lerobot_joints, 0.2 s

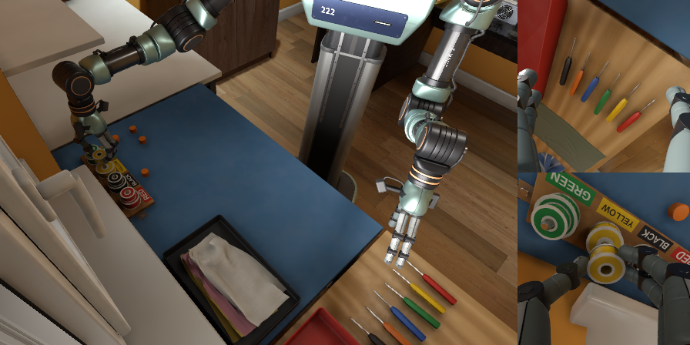R joints 31 39 54 35 -87 -119, 537 -566 91, 9 2 -100, -13 99 1, 29, tips 0 -22 145, 12 22 146, -12 25 147. L joints 10 0 113 0 -99 0, 534 235 165, 40 0 -92, -92 0 -40, 126, tips 0 75 145, 12 -74 147, -12 -74 147. Torso joints 734. Base. Camera 1006 56 837, -61 -19 -77, -36 93 5
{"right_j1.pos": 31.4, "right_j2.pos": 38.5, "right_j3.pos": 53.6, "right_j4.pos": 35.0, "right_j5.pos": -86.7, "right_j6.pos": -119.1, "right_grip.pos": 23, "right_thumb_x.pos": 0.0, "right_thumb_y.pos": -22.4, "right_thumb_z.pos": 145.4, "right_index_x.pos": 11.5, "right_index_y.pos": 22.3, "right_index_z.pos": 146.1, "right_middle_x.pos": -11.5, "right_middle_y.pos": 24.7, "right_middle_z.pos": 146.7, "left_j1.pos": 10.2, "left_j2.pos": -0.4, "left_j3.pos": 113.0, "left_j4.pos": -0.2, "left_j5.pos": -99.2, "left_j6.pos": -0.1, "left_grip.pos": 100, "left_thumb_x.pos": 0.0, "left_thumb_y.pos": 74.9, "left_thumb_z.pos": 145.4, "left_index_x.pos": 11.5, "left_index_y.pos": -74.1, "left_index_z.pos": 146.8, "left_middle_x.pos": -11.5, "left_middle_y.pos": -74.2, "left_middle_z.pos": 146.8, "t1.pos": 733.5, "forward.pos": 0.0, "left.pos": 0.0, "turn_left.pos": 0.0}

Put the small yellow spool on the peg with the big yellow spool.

{"right_j1.pos": 31.5, "right_j2.pos": 38.3, "right_j3.pos": 52.6, "right_j4.pos": 34.7, "right_j5.pos": -85.9, "right_j6.pos": -119.5, "right_grip.pos": 11, "right_thumb_x.pos": 0.0, "right_thumb_y.pos": -9.7, "right_thumb_z.pos": 141.1, "right_index_x.pos": 11.5, "right_index_y.pos": 13.5, "right_index_z.pos": 143.2, "right_middle_x.pos": -11.5, "right_middle_y.pos": 14.1, "right_middle_z.pos": 143.8, "left_j1.pos": 10.2, "left_j2.pos": -0.4, "left_j3.pos": 113.0, "left_j4.pos": -0.2, "left_j5.pos": -99.2, "left_j6.pos": -0.1, "left_grip.pos": 100, "left_thumb_x.pos": 0.0, "left_thumb_y.pos": 75.2, "left_thumb_z.pos": 145.5, "left_index_x.pos": 11.5, "left_index_y.pos": -73.4, "left_index_z.pos": 146.0, "left_middle_x.pos": -11.5, "left_middle_y.pos": -73.7, "left_middle_z.pos": 146.7, "t1.pos": 733.5, "forward.pos": 0.0, "left.pos": 0.1, "turn_left.pos": 0.0}
